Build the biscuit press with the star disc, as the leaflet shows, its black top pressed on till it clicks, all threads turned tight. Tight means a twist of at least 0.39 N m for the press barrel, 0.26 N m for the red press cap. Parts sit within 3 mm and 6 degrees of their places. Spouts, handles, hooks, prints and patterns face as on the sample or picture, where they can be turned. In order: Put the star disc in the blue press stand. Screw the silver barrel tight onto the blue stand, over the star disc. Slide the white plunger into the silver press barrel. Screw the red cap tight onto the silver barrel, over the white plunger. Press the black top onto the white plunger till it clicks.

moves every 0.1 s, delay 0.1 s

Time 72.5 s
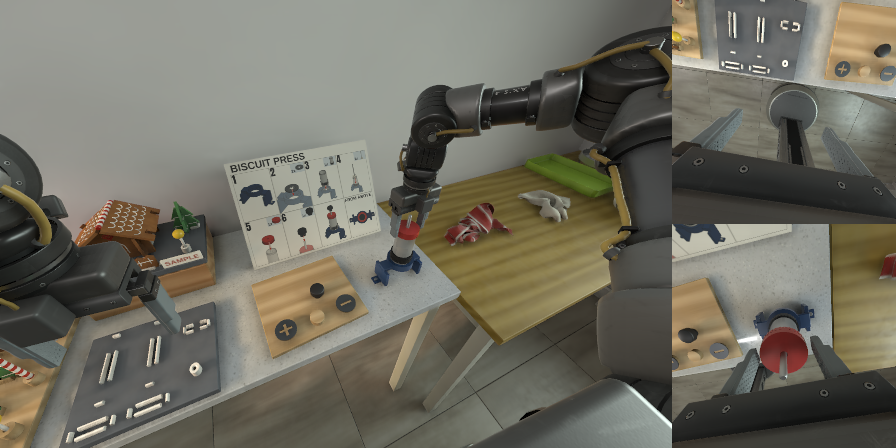C540 R548611371500600500579500561071e593520334 L438577283500600500595500532110e385491251

R500500500500441500500
R500500500500440500500e500500500
R500500500500441500500
R500500499500441500500
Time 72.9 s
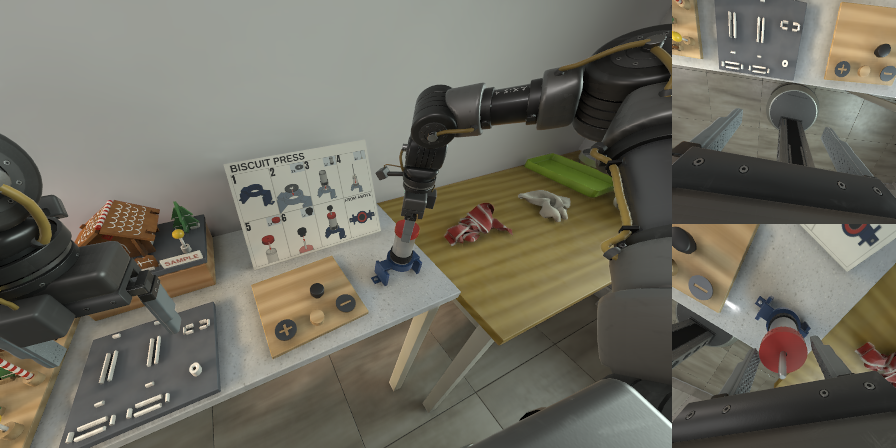C540 R548611371500600500519500598071e594520334 L438577283500600500595500532110e385491251

R500500500500441500500e500502501
R500499500500440500500
R501500500500444500483
R500500500500462499500
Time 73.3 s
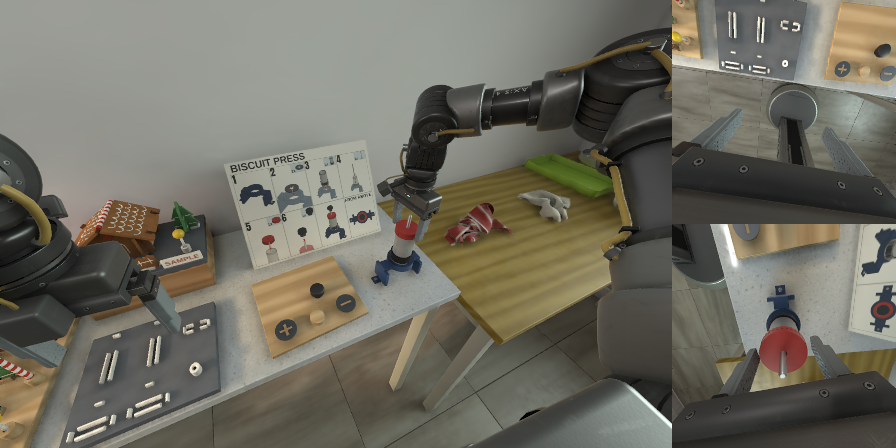C540 R548611371500600500441500580071e594521335 L438577283500600500595500532110e385491251

R500500499500483499500
hold
hold
R499499499500500500495
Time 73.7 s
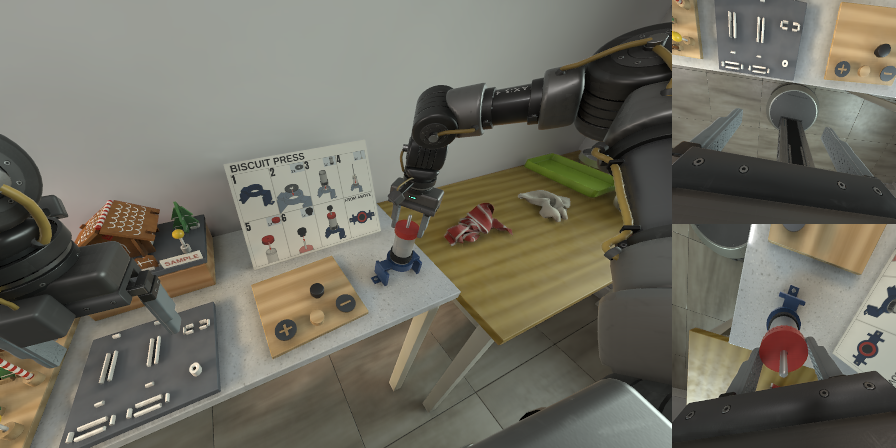C540 R548611371500600501417500555059e594520334 L438577283500600500595500532110e385491251

hold
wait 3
R499499499499516500500
R499499499500533500500
R499500499500548500500
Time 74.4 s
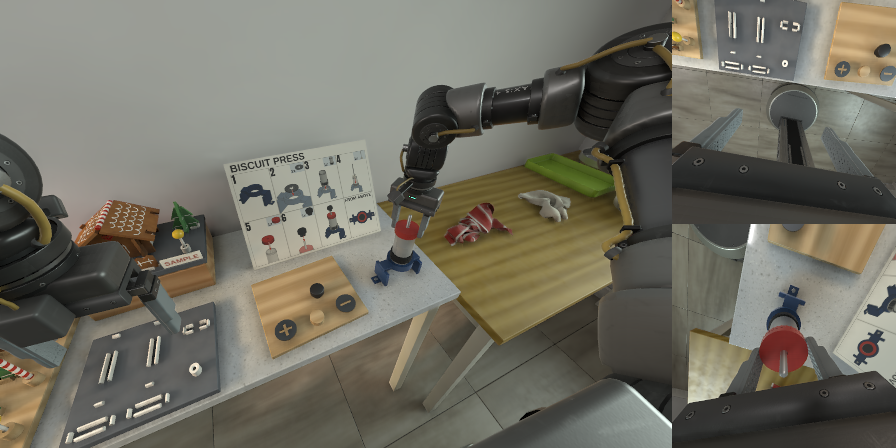C540 R548611371500600500420500560059e594520334 L438577283500600500595500532110e385491251

R499500500500554500500
R499500500500559500500
R499500500500560500500e502506502
R499500500500561500500
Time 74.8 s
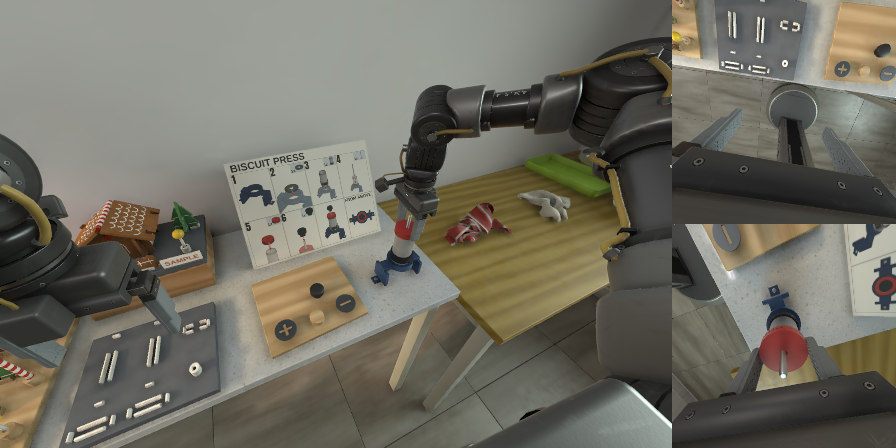C540 R548611371500600500489500599059e595524336 L438577283500600500595500532110e385491251

R499500500500561500500
R499500501500560501500e501501500
R499500501500560501500e499497499
R499500501500561500500
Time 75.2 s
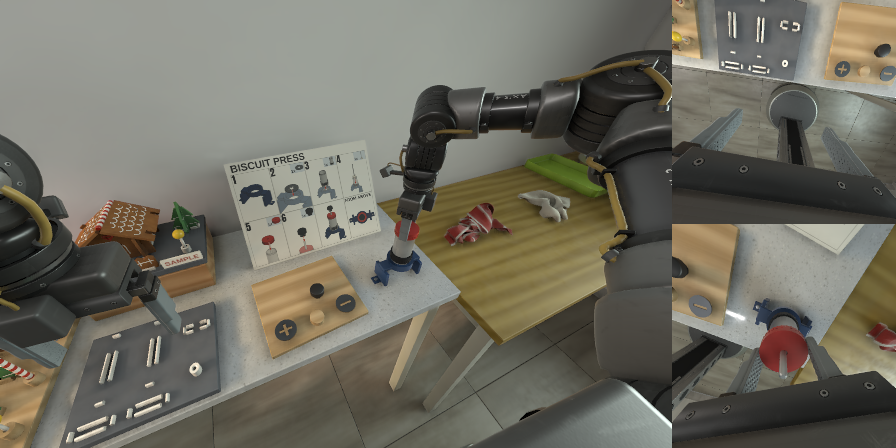C540 R548611371500600500558500582059e595525336 L438578283500600500595500532110e385491251

R499500501501560500500e501502500
R499500501501560500500e500498499
R500500501501560500500
R500500502501560500500
